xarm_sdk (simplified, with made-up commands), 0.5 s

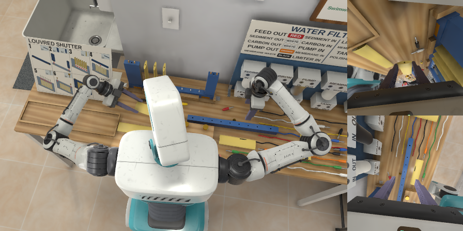R 360 -330 987, 0 0 -100, -100 4 0, 70. L 411 183 858, -7 -73 -68, 95 -27 19, 49. Base. Camera -210 -33 2106, 42 2 -91, 7 -100 0
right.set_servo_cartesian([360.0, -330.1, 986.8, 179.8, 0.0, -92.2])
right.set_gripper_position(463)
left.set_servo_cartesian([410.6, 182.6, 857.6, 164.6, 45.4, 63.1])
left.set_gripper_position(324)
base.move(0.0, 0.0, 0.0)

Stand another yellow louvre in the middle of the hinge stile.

left.set_servo_cartesian([424.8, 147.5, 908.5, 140.4, 26.4, 22.6])
left.set_gripper_position(251)
